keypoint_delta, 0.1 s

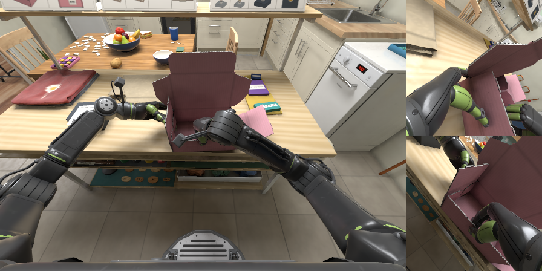R -6 439 336, -2 100 6, -35 -6 94, 0, tips 17 43 123, 22 56 125, 5 52 123, -12 48 120, -28 52 110. L -121 413 443, 91 29 -28, -18 -33 -93, 96, tips 15 16 120, 24 -106 124, 6 -110 124, -10 -40 66, -22 -39 60. Base. Head 0 50. Camera 1302, 0 77 64, 100 0 0

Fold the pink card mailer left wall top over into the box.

R500505501501500498501501498t495529484i497475486m499493496r500500501 L502500499500502504498499496t499500500i499505502m500505501r500500500l500500500 B500500500
